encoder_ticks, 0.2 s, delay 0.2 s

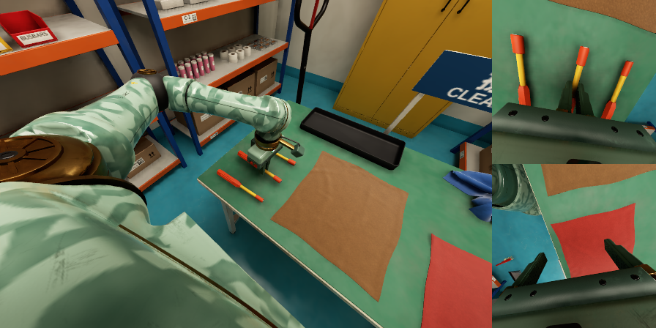R joints 98 73 -77 133 137 -121 11, 382 -301 952, 0 0 -100, 100 1 0, 110. L joints 86 50 -87 118 110 -105 9, 443 204 829, 0 -1 -100, -100 4 0, 9. Torso joints 241. Base. Head 40 53. Camera 166 48 1267, 47 39 -80, 64 -77 0
3167,2881,1176,3559,3609,670,2173,110,3027,2616,1063,3393,3297,854,2151,9,241,0,0,2048,2500,2648

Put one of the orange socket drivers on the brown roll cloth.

3166,2881,1176,3559,3609,670,2172,110,3092,2525,1049,3378,3362,820,2248,0,241,0,0,2048,2500,2648
